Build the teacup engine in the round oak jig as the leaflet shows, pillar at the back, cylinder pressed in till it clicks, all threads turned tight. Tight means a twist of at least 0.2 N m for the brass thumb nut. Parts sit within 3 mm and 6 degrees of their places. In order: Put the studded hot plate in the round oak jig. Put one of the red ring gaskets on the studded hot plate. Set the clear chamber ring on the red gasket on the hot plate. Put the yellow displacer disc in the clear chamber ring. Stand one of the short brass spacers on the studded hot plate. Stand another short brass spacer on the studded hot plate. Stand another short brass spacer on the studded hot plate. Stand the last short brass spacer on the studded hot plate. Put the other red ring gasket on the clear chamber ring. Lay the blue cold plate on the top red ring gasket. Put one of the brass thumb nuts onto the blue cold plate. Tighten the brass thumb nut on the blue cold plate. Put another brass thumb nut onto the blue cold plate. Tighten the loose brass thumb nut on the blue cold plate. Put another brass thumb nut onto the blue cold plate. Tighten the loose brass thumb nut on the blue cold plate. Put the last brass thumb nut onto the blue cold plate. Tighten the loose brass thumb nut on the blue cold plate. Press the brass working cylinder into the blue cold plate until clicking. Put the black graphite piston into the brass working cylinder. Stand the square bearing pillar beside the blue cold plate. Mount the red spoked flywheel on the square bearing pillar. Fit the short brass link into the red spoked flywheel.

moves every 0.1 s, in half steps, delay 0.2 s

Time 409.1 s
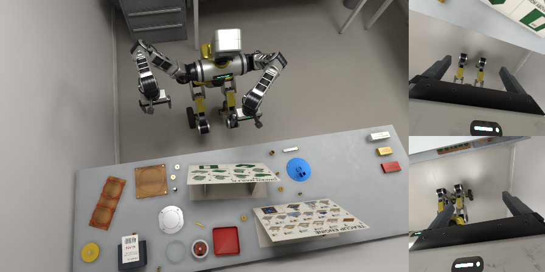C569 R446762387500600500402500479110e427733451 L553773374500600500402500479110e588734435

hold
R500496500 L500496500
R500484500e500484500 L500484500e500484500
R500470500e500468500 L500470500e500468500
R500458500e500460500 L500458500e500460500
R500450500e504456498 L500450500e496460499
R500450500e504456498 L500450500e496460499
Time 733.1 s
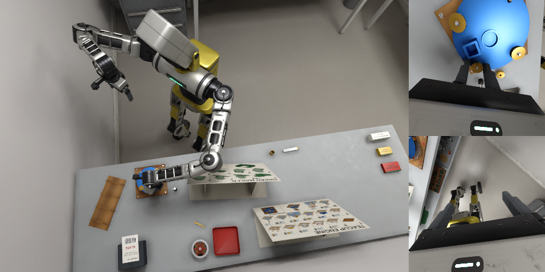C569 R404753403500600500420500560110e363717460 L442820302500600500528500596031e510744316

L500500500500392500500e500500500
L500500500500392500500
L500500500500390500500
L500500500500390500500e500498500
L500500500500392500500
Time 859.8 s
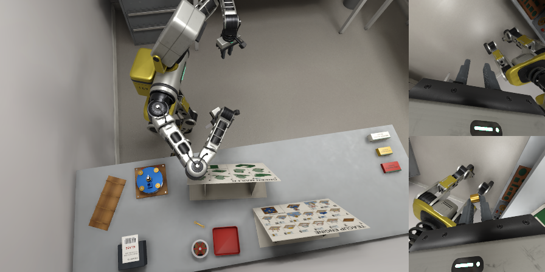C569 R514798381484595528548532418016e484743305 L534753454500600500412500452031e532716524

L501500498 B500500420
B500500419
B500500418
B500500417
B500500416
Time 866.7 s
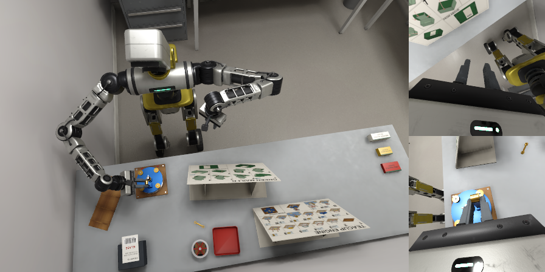C569 R432802303570571511516499401016e349756353 L511753362500600500420500560031e574716394

R500508500
hold
hold
R500504500500500500510
R500504500500500500508
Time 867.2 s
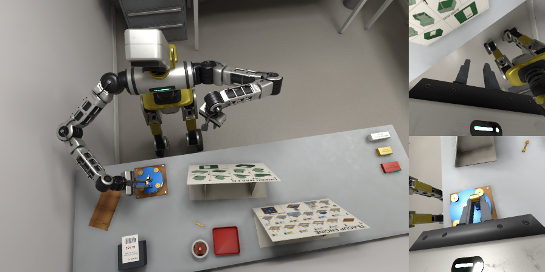C569 R432804303570570511516499401021e349757353 L511753362500600500420500560031e574716394

hold
hold
R500488500
R500464500
R501438498e494470495
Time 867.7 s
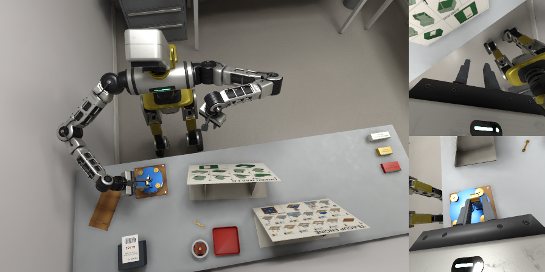C569 R432803303570570511516499401024e349756353 L511753362500600500420500560031e574716394

R501416498
R500400500502500501540
R502392501500500500540
R500390500500500500540
R500392500500500500540e507460488
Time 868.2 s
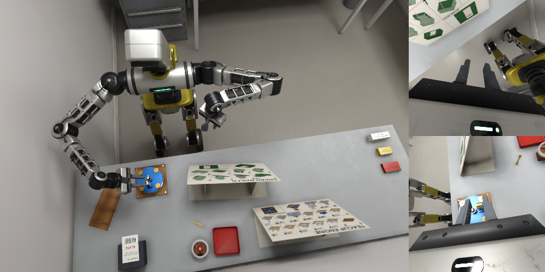C569 R432780303570571510516499401057e347748352 L511753362500600500420500560031e574716394

R503402500500500500534e506456489
R503418500
R502436501
R500452500
R500472500
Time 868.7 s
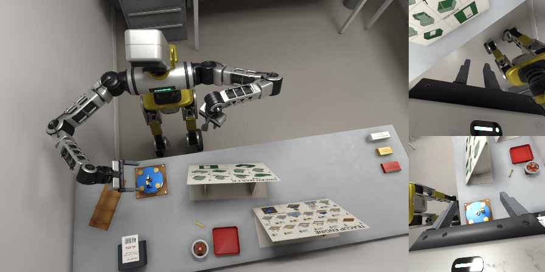C569 R432756303570571510515499401100e349738349 L511753362500600500420500560031e574716394

R500488500
hold
hold
hold
B500500502
B500500510
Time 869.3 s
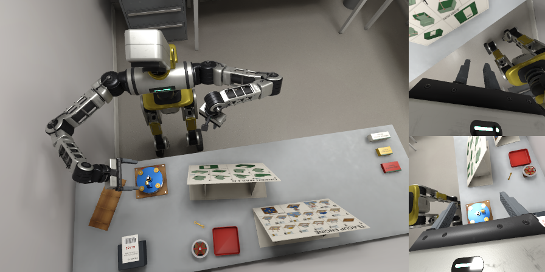C569 R432752303570571510516499401100e349737349 L511753362500600500420500560031e574716393

B500500522
R503500500 B500500533
L502500501 B500500543
L502500501 B500500552
R502500501500498500500 B500500561
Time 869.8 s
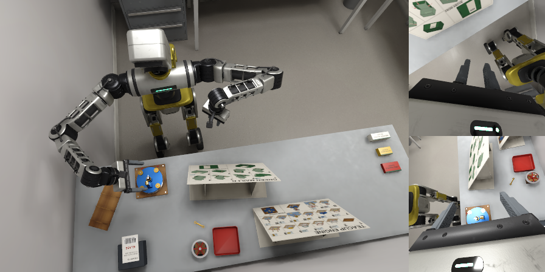C569 R447752302568571519527499404100e357737339 L518753370500600500414500550031e576716405

B500500567
R503500500 B500500572
B500500575
B500500577
B500500577
